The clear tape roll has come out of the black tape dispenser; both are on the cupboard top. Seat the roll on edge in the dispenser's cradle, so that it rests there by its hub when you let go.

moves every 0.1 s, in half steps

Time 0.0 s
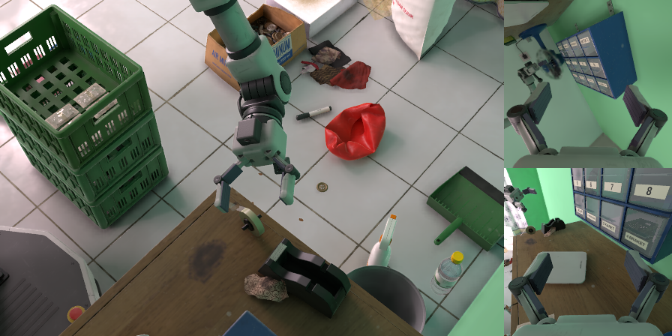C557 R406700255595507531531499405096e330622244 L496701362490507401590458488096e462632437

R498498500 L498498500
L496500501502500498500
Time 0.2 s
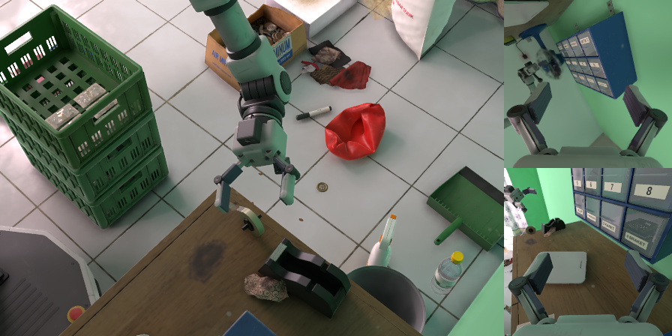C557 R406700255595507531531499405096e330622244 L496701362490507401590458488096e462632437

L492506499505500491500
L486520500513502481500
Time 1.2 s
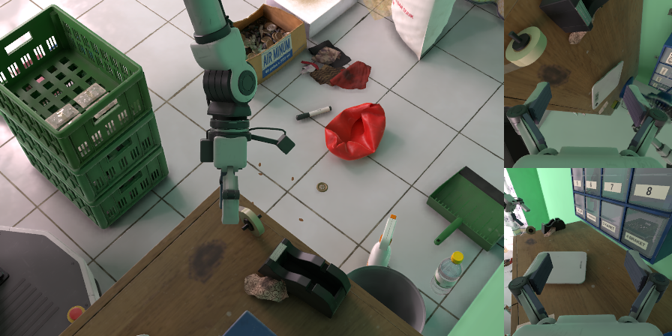C557 R406700255595507531531499405096e330622244 L486725372499570429501429430096e457622444

L505520550549556410500
L514504544546556415500
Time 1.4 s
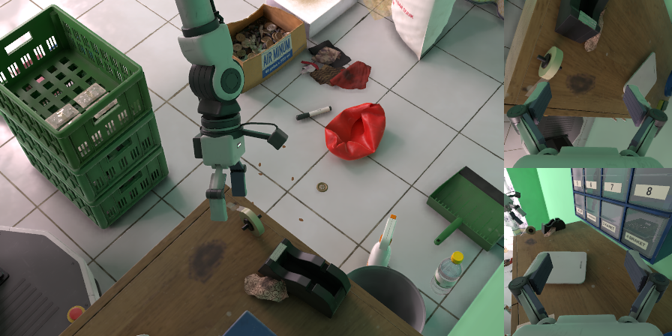C557 R406700255595507531531499405096e330622244 L487727377510580441465447423096e455619446

L519492537544552423500
L519484529537544435500
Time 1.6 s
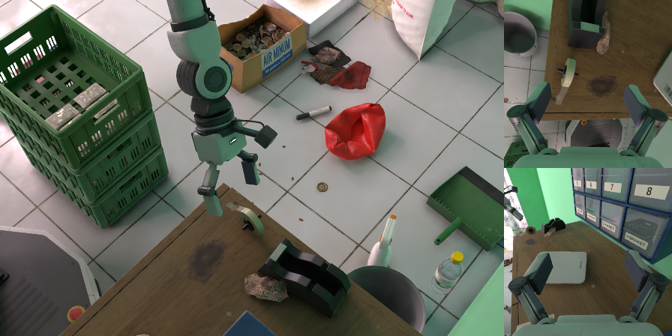C557 R406700255595507531531499405096e331622244 L489726381522583449440471426096e454617448

L518478521531536446500
L515478516523526459500
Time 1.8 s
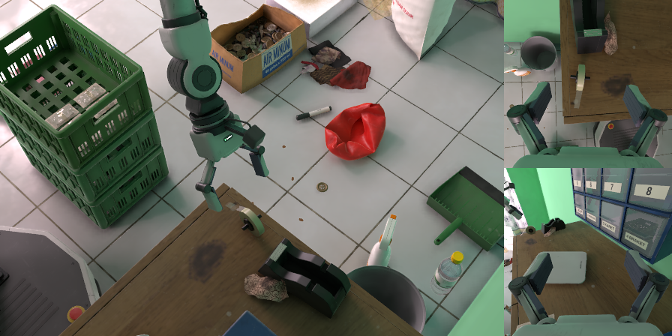C557 R406700255595507531531499405096e331622244 L491724383531584455427490432096e452615449

L508484511516516475500
L503490506508506488500
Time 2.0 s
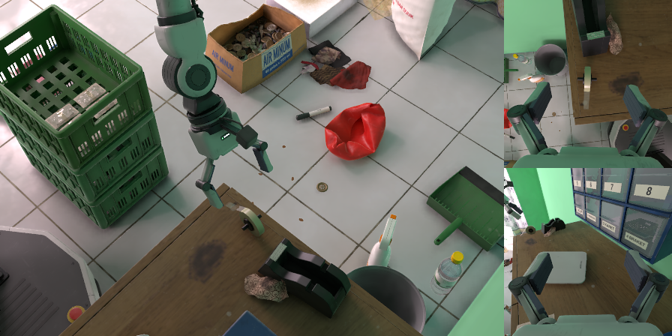C557 R406700255595507531531499405096e331622244 L492723383535583457424499435096e452614450

hold
L498498502500500500500
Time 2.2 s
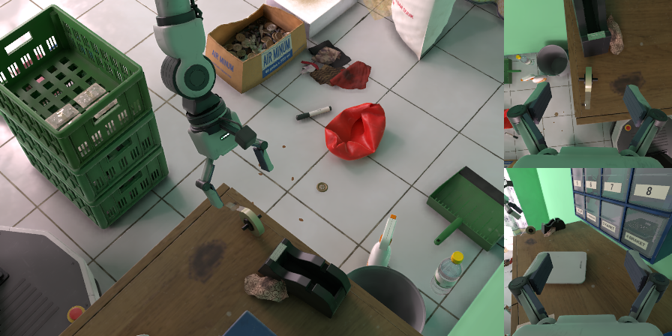C557 R406700255595507531531499405096e331622244 L492722383536583458424500435096e452614449

hold
hold
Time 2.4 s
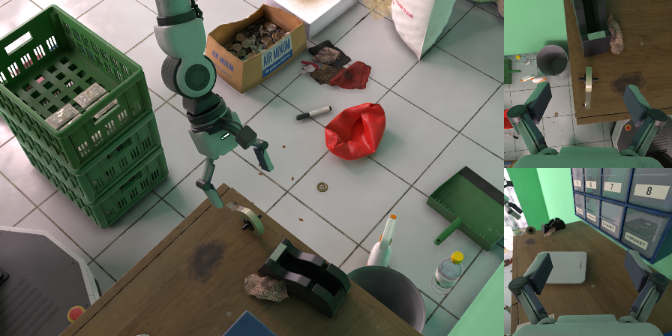C557 R406700255595507531531499405096e331622244 L492723383536583457424500435096e452614450

hold
hold
L494496503
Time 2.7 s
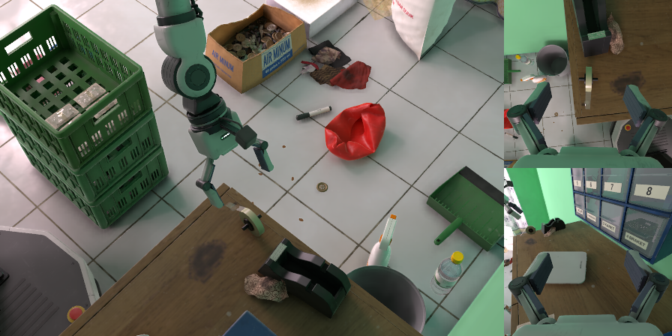C557 R406700255595507531531499405096e331622244 L492723383536583457424500435096e452614450

L494494503
hold
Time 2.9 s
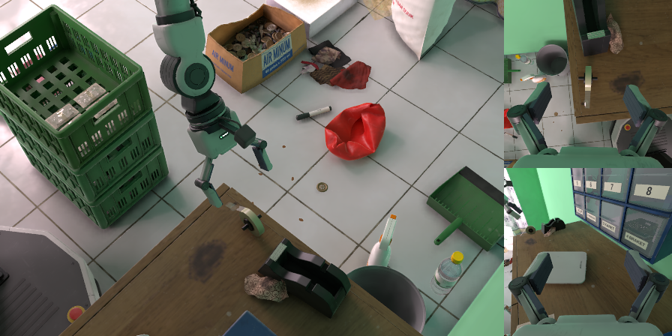C557 R406700255595507531531499405096e331622244 L492722384536583457424500435096e451614450

hold
hold
L502512498500500498480
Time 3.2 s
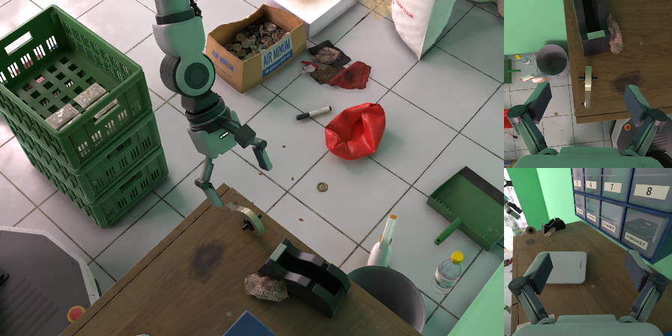C557 R406700255595507531531499405096e331622244 L492722384536583457424500435096e451614450

L503528493500498498460
L504542489500498500462
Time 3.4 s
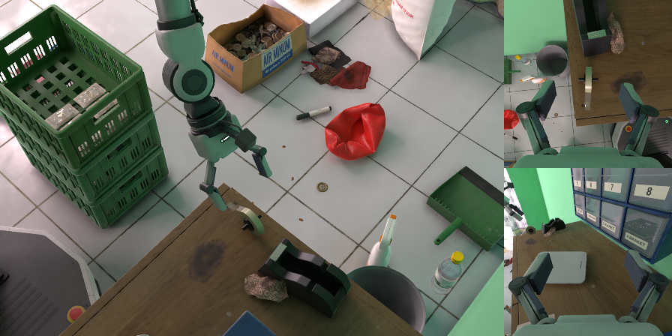C557 R406700255595507531531499405096e331622244 L492724383536583457424500435086e453615447

L505548485500498500460
L504544487500500500480
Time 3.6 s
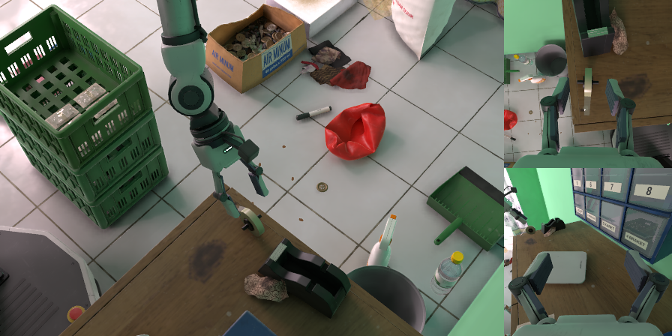C557 R406700255595507531531499405096e331622244 L493731381537583458424500434043e456617440

L503536491498500500487
L501526496
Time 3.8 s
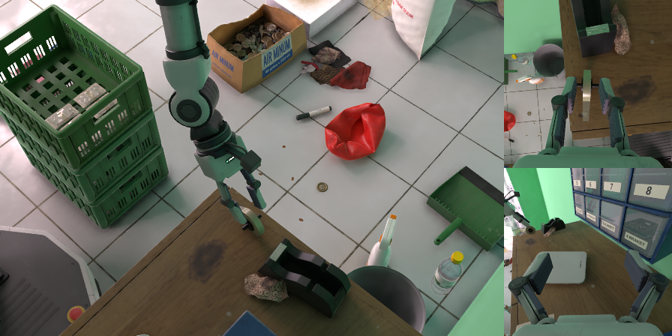C557 R406700254595507531531499405096e331621244 L494735380536583458424500435030e457619435

L502518498
L500508498
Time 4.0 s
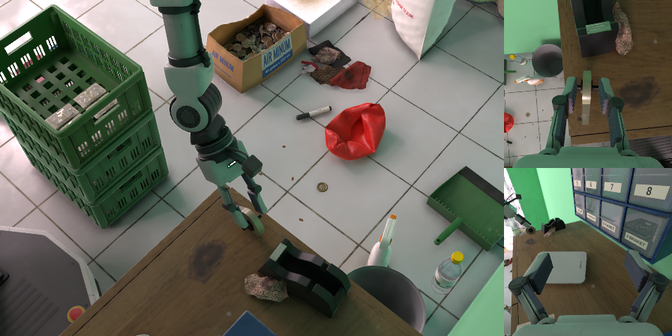C557 R406700255595507531531499405096e330621244 L494737380536583457424499435031e458621433

hold
hold
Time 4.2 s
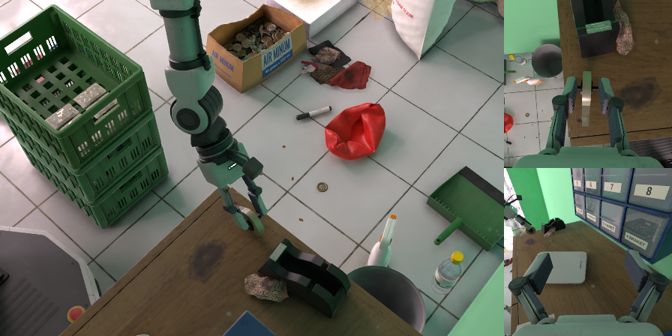C557 R406700255595507531531499405096e330621244 L494738379536583457425499434031e459621432

L498496502500500500476
hold
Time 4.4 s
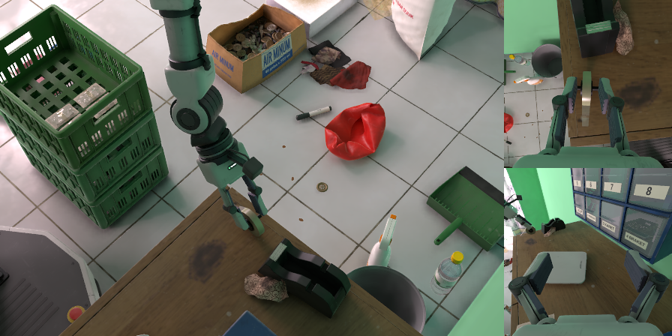C557 R406700255595507531531499405096e330622244 L494738379536583457425499434031e459621432

hold
hold
hold
